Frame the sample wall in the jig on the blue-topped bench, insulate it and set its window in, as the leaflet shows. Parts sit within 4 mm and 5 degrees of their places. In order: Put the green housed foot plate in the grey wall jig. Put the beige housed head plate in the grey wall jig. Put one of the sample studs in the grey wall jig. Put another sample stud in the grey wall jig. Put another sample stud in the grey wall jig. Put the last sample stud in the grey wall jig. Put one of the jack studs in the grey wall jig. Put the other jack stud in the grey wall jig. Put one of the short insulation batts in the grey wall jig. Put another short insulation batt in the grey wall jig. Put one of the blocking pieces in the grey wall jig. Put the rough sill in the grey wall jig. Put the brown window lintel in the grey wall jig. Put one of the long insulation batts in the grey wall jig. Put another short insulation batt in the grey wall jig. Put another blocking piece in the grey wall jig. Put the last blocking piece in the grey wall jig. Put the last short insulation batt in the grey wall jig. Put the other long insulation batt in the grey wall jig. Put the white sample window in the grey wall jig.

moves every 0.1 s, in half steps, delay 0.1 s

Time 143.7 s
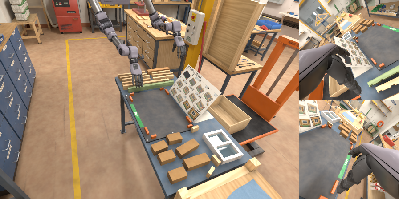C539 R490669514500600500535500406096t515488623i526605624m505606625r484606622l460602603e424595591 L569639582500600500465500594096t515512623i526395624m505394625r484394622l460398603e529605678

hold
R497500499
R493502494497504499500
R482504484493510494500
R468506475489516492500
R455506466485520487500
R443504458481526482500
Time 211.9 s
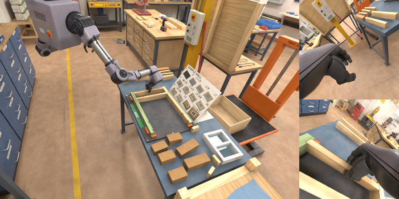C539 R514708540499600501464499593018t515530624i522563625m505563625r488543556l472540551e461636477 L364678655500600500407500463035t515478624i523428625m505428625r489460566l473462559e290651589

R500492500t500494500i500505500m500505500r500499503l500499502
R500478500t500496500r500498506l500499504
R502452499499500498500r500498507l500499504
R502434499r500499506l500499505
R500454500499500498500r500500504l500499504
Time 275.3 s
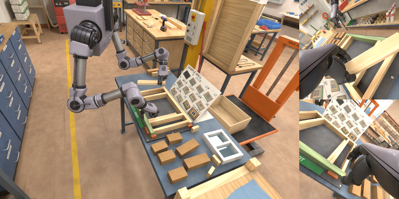C539 R510679432500600500592500540058t515510624i524583625m505583625r489540566l473538559e410651426 L534680533501600500507500600040t514481624i523426626m505426625r488457556l472460551e463652554

hold
hold
hold
L500496491492500502500
L499494483484500503500
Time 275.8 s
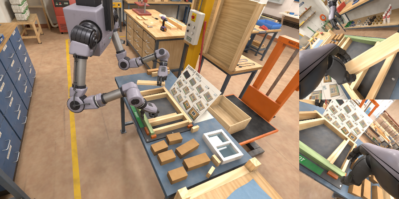C539 R510679432500600500592500540058t515510624i524583625m505583625r489540566l473538559e410651426 L533680530500600500511500599040t514481624i523426626m505426625r488457556l472460551e463652551

L497492475475500503500
L496490469469500504500
L495490465465500505500
L495490465463500506500
L495490465465500505500
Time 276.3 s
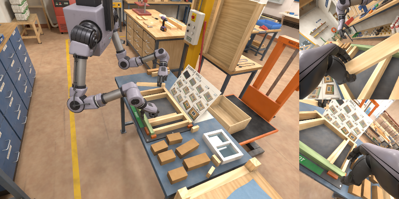C539 R510679432500600500592500540058t515510624i524583625m505583625r489540566l473538559e410651426 L532677521497597474511526596040t514481624i523427626m505426626r488457556l472460551e462653557

L496490462464500503500
L496490462464498503500
L496492462463498506500
L495492465465500505500
L497492464466500503500
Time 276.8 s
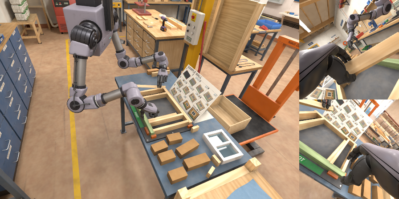C539 R510679432500600500592500540058t515510624i524583625m505583625r489540566l473538559e410651426 L531675511494585448509553584040t514481624i523427626m505426626r488457556l472460551e460654562

L497492470470500503500
L497496479478500504500t504480496
L499496489
hold
hold
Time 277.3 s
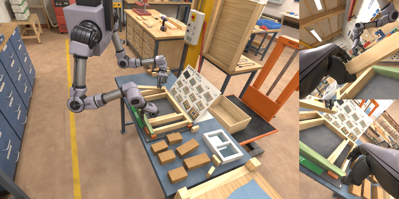C539 R510679432500600500592500540058t515510624i524583625m505583625r489540566l473538559e410651426 L530672504492571430508570570040t515481624i523427626m505426626r488457556l472460551e460655563

L500500500
Rt500502500i500498500m500498500
R500494509504494500500t500506500i500495500m500495500 L500500500498500501500
R499486521510486498500t500509500i499492500m500491500
R499480531514476498500t500510500i499490500m500490500
